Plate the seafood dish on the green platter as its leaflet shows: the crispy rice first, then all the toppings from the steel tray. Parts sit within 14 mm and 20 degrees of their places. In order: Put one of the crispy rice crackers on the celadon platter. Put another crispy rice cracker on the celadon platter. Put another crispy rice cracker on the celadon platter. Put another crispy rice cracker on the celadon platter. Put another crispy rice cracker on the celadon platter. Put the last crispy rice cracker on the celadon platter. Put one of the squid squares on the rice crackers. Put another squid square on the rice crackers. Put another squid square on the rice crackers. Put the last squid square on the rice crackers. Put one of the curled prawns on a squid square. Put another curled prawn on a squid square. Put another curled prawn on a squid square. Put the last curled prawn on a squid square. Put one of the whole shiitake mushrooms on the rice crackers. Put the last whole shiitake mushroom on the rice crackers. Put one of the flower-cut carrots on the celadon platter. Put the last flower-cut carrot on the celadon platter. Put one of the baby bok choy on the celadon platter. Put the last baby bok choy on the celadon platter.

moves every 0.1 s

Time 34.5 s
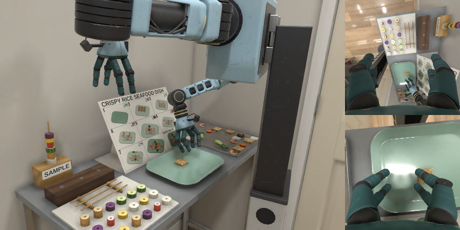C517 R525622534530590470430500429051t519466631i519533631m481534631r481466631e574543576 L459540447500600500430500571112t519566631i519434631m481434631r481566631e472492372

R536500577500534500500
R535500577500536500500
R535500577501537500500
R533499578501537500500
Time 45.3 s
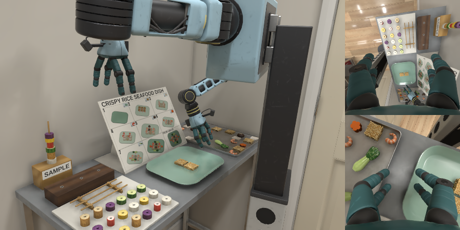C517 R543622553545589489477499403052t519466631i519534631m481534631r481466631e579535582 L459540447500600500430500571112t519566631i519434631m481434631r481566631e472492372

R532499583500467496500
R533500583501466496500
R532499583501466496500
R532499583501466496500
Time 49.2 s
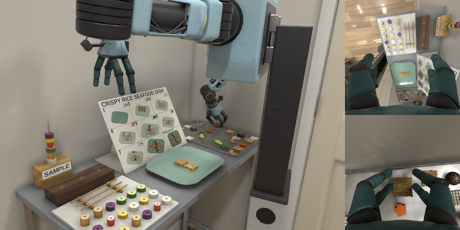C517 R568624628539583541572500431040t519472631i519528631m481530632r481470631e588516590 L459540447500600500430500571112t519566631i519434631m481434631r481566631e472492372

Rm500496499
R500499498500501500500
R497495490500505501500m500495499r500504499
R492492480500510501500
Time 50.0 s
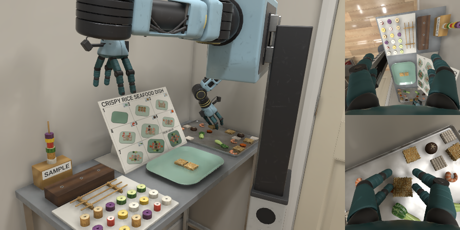C517 R562622613549583526546501411040t519472631i519528631m481529631r481471631e585519590 L459540447500600500430500571112t519566631i519434631m481434631r481566631e472492372

R471499438499556499500r500506500e479523495
R470499437499558499500m500494499
R470500437499559500500
R469499438499559500500m500493499r500506499
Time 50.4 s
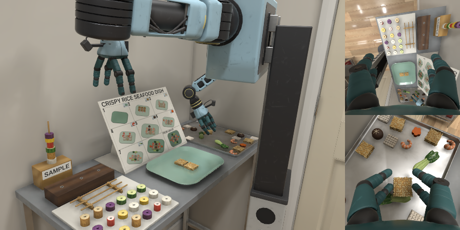C517 R553622591555583491482501402040t519472631i519528631m481529631r481471632e580526588 L459540447500600500430500571112t519566631i519434631m481434631r481566631e472492372

R469499438498560500500
R468499439498560500500r500507498
R468500439498560501500m500493499
R468500439499559501500
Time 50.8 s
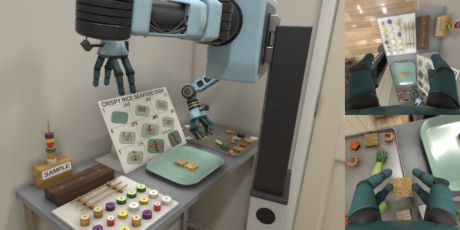C517 R541622567532583455418500442040t519472631i519528631m481529631r481471631e582528586 L459540447500600500430500571112t519566631i519434631m481434631r481566631e472492372

R468499440499559501500m500492499
R467499440499560501500
R467499442499560501500e519494497
R468501443499559501500m500492498r500508499
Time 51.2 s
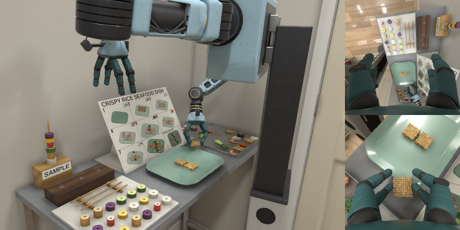C517 R530622549501583445400500499040t519472631i519528631m481529631r481471631e589527585 L459540447500600500430500571112t519566631i519434631m481434631r481566631e472492372

R470502445499553501500
R473503449498546502500
R478504459498534502500m500492498r500509498
R484506471499524502500
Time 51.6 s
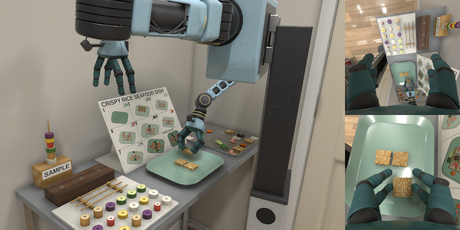C517 R521624532471583452415500552040t519472631i519528631m481529631r481471631e592531581 L459540447500600500430500571112t519566631i519434631m481434631r481566631e472492372

R491505484
R496503493500506501500m500491498r500509498
hold
Rr500509498
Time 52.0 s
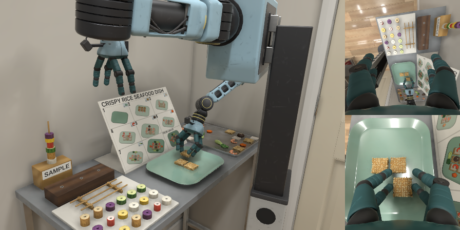C517 R518625528465582455421500561040t519472631i519528631m481529631r481471631e593534578 L459540447500600500430500571112t519566631i519434631m481434631r481566631e472492372

hold
R501501499
R502506498r500510498
R502511498500499500500t500496500i500505500m500495499r500505499
R501512498m500496499r500504499
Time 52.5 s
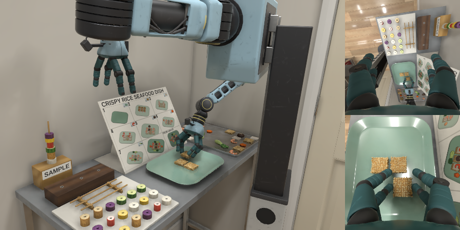C517 R518626527465582455421500561040t519472631i519528631m481529631r481471631e593535577 L459540447500600500430500571112t519566631i519434631m481434631r481566631e472492372

R501509499m500496499
R501505500m500497499r500503499
hold
Rm500498499r500502499
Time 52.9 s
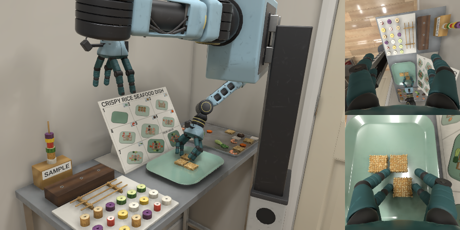C517 R518629527466582455420500561048t519468631i519532631m481530630r481470631e592537576 L459540447500600500430500571112t519566631i519434631m481434631r481566631e472492372

hold
Rm500499500r500501499
hold
Rm500499500r500501500
Rm500499500r500500501
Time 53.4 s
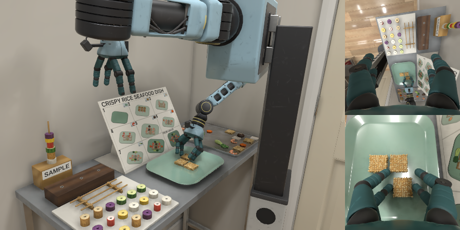C517 R518629527466582455421500561048t519468631i519532631m481530631r481470630e592537576 L459540447500600500430500571112t519566631i519434631m481434631r481566631e472492372

Rm500500501r500499500
Rr500499500
Rm500501500r500499500
Rr500499500
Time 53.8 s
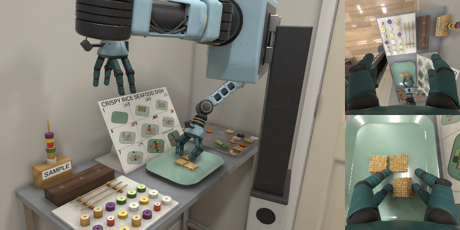C517 R519629527466583455421500561048t519468631i519532631m481531631r481469631e593537576 L459540447500600500430500571112t519566631i519434631m481434631r481566631e472492372

hold
R500498499m500502500
R501493500
R504486503
R511479512
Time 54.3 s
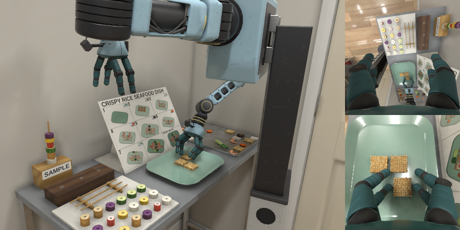C517 R519627527466583455420500561048t519468631i519532631m481532631r481468631e593535577 L459540447500600500430500571112t519566631i519434631m481434631r481566631e472492372

R519478522500496500500t500498500i500502500m500502500r500498501
R529484534500488500500
R537492543500478500500r500498500
R540497549500465500500r500499500
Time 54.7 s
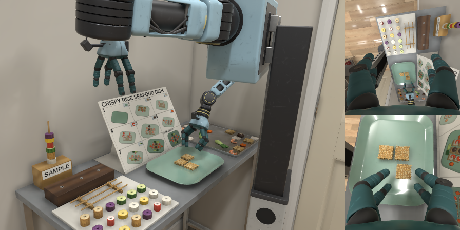C517 R527622537471583452414500551051t519466631i519534631m481534631r481466631e594523585 L459540447500600500430500571112t519566631i519434631m481434631r481566631e472492372

R541498550500453500500
R541498550499444500500
R543499550499439500500
R543499550499437500500
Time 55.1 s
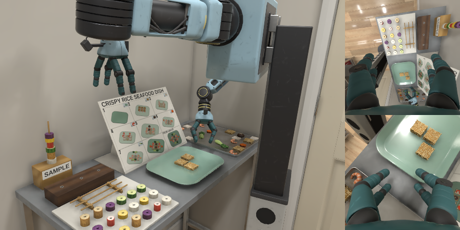C517 R541621555502583444400499495052t519466631i519534631m481534631r481466631e592519588 L459540447500600500430500571112t519566631i519434631m481434631r481566631e472492372

R543499551500436499500
R543499552501436499500
R543500553501436499500
R543500553501436499500
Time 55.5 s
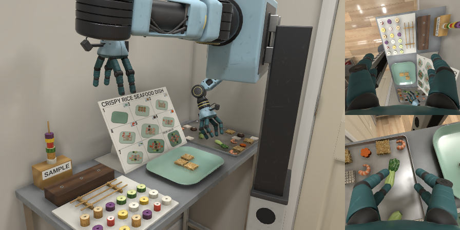C517 R556621573539583460430498429052t519466631i519534631m481534631r481466631e588521588 L459540447500600500430500571112t519566631i519434631m481434631r481566631e472492372

R542500553501436498500
R541499554502436499500
R540499554502436499500
R540500554501436499500
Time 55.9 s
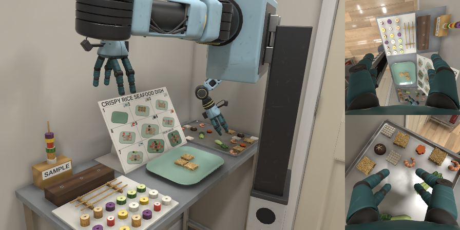C517 R568621590555583492487499401052t519466631i519534631m481534631r481466631e589517589 L459540447500600500430500571112t519566631i519434631m481434631r481566631e472492372

R539502553501437499500
R537504551501443499500
R532506545501452500500
R525510533501465500500
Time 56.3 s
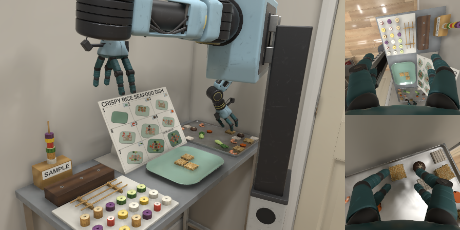C517 R580622610547583530554500416052t519466631i519534631m481534631r481466631e593510590 L459540447500600500430500571112t519566631i519434631m481434631r481566631e472492372

R517511521500477500500
R509508510500487500500
hold
hold
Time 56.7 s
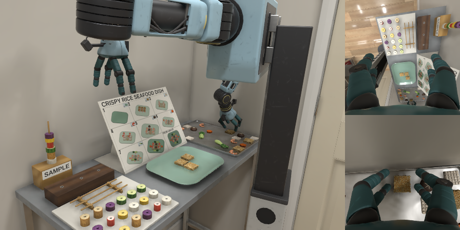C517 R585626617537583542575500434052t519466631i519534631m481534631r481466631e594510590 L459540447500600500430500571112t519566631i519434631m481434631r481566631e472492372

hold
R500499501501500500500
R500500502501499500500
R500504502
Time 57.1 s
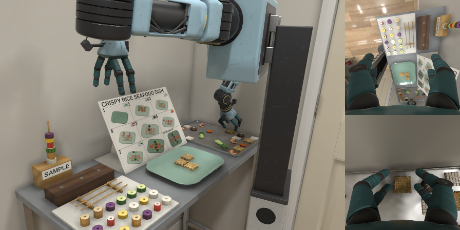C517 R585626618537583543575500434052t519466631i519534631m481534631r481466631e594510590 L459540447500600500430500571112t519566631i519434631m481434631r481566631e472492372

R500508501
R500510500
R500511499t500505500i500495500m500495500r500505500
R500509499
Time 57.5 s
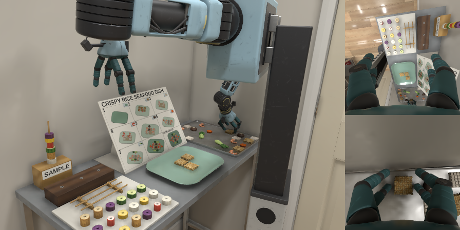C517 R585629618537583543576500435048t519468631i519532631m481532631r481468631e594513589 L459540447500600500430500571112t519566631i519434631m481434631r481566631e472492372

R501506499t500505500i500495500m500495500r500505500
Ri500495499m500496499r500505499
Rt500505499i500492498m500491498r500509498
R501497499
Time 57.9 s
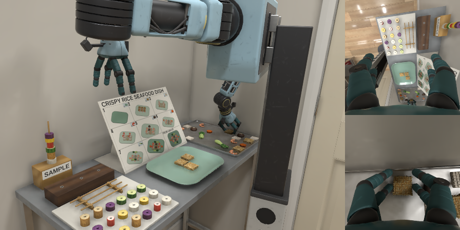C517 R585630618537583543576500435038t519473631i519527630m481530631r481470631e593514589 L459540447500600500430500571112t519566631i519434631m481434631r481566631e472492372

R501492499t500499500i500501500m500498500r500502500
R501485500m500499501
R501480499m500498501
R501484499i500502501
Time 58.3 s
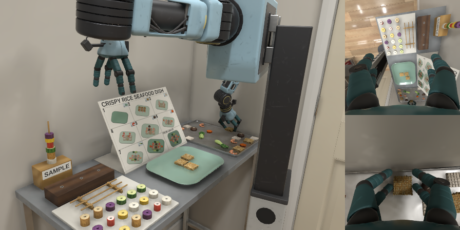C517 R585626618537583543576500435039t519472631i519527630m481530632r481470631e594510590 L459540447500600500430500571112t519566631i519434631m481434631r481566631e472492372

Rm500497500r500503500
Rm500496499
Rr500504500
hold
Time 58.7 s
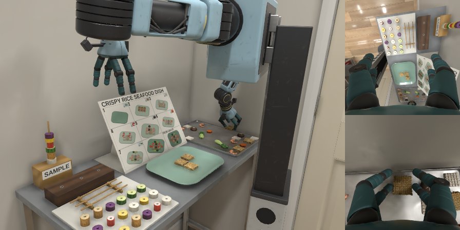C517 R585624618537583543576500435040t519472631i519528631m481529631r481470631e594509590 L459540447500600500430500571112t519566631i519434631m481434631r481566631e472492372

Rm500496499
R500498498r500505500
R495494490500504500500
R489491479500510500500m500495499
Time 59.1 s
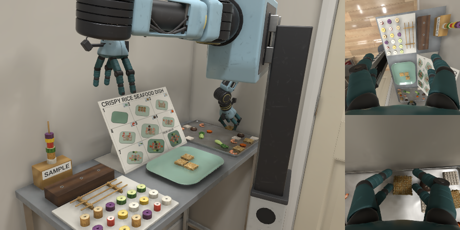C517 R584624617538583542574500433040t519472631i519528631m481529631r481470632e594508590 L459540447500600500430500571112t519566631i519434631m481434631r481566631e472492372

R478492460500521500500m500495500r500505499
R469495444500532500500r500506499
R461498431500543500500
R458499424500552500500m500494499r500506498
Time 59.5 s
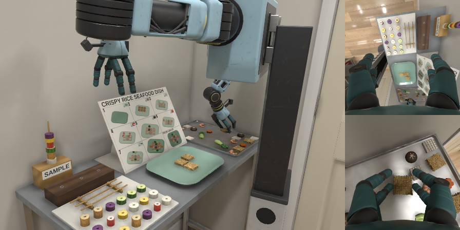C517 R576622601548583529551501414040t519472631i519528631m481530632r481471632e592513590 L459540447500600500430500571112t519566631i519434631m481434631r481566631e472492372

R457500422499557500500
R456500421499559500500
R456500421499560500500m500493498
R455499421499560500500r500506499e489524491
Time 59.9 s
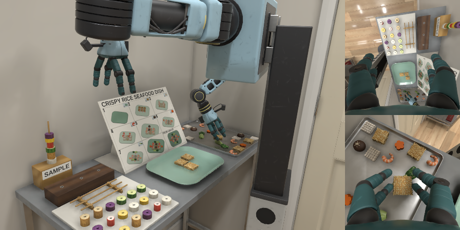C517 R562622574555583493486501401040t519472631i519528631m481529632r481471631e588525587 L459540447500600500430500571112t519566631i519434631m481434631r481566631e472492372

R455499421498560500500r500507499
R454499422498560501500
R454500423498560501500m500493499
R453500423499560501500
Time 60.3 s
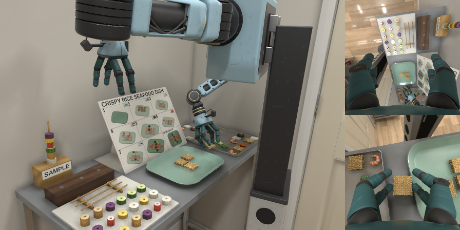C517 R545622543534583456420500439040t519472631i519528631m481529631r481471631e586531583 L459540447500600500430500571112t519566631i519434631m481434631r481566631e472492372

R453500424499561501500m500492499r500508499
R453499424499561501500
R453499425499561501500
R453500426498559502500
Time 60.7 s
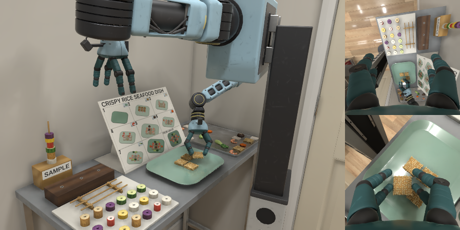C517 R529622517498584445400501505040t519472631i519528631m481529631r481471631e590538577 L459540447500600500430500571112t519566631i519434631m481434631r481566631e472492372

R457501432498554502500r500508498
R462502441499547502500
R472505456499535502500m500491498r500509498
R481507469500524502500
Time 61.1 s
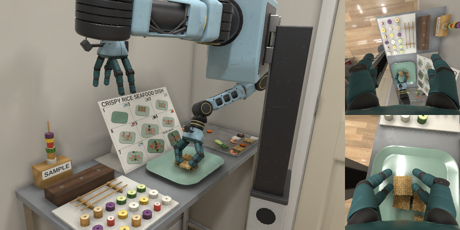C517 R516624498471583452415500553040t519472631i519528631m481529631r481471631e595549560 L459540447500600500430500571112t519566631i519434631m481434631r481566631e472492372

R490507484500514501500
R496504493
hold
hold
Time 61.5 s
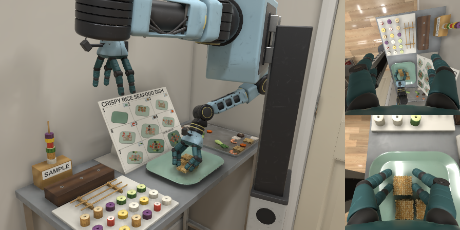C517 R514625495466583455420500560040t519472631i519528631m481529631r481471631e596552553 L459540447500600500430500571112t519566631i519434631m481434631r481566631e472492372

Rm500490498r500509498
hold
Rr500510498
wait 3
R502505500
R502510499t500496500i500505500m500494498r500506499
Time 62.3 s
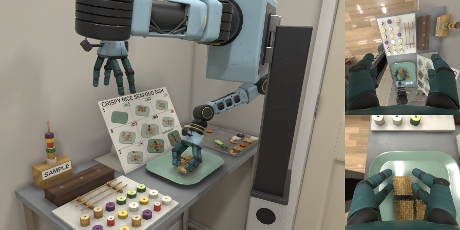C517 R514626495466583455420500560040t519472631i519528631m481529631r481471631e596552552 L459540447500600500430500571112t519566631i519434631m481434631r481566631e472492372

R502512498m500495498r500505499
R502509499i500504500r500504499
R502505500m500496498
R501502500m500496499r500503499
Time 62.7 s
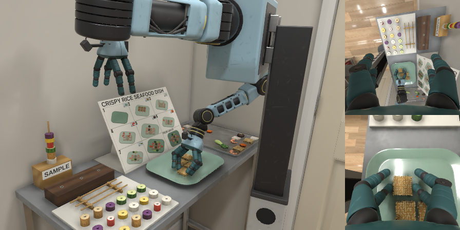C517 R515629495466583455420500560048t519468631i519532631m481529630r481471631e596553552 L459540447500600500430500571112t519566631i519434631m481434631r481566631e472492372

Rm500497499r500503499
Rm500498500r500502499
hold
Rm500499500r500501500
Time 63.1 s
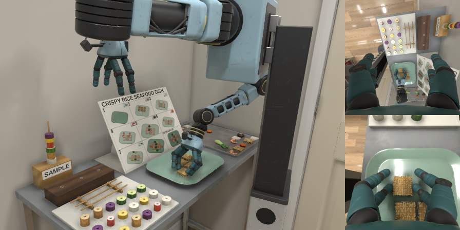C517 R514629495466583455420500560048t519468631i519532631m481530630r481470630e596553552 L459540447500600500430500571112t519566631i519434631m481434631r481566631e472492372

Rm500499500
hold
Rm500500501r500501500
Rr500500501
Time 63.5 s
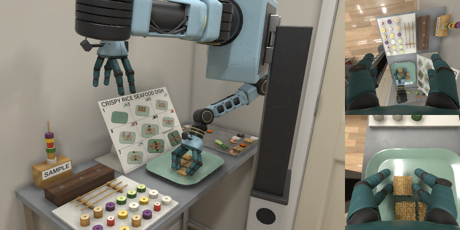C517 R514629495466583455420500560048t519468631i519532631m481531631r481470631e596553551 L459540447500600500430500571112t519566631i519434631m481434631r481566631e472492372

Rm500501501r500499500
hold
R501497500m500501500r500499500
R501493500m500501500r500499500
R506486504
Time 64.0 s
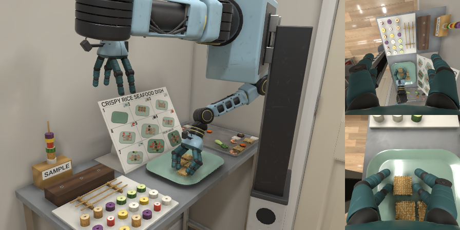C517 R514628495466583455420500560048t519468631i519532631m481531631r481469631e596553552 L459540447500600500430500571112t519566631i519434631m481434631r481566631e472492372

R515478512500499500500m500501500r500499500
R529477524500495500500t500498500i500502500m500502500r500497500
R545484537501488500500
R558493548502479499500r500498500
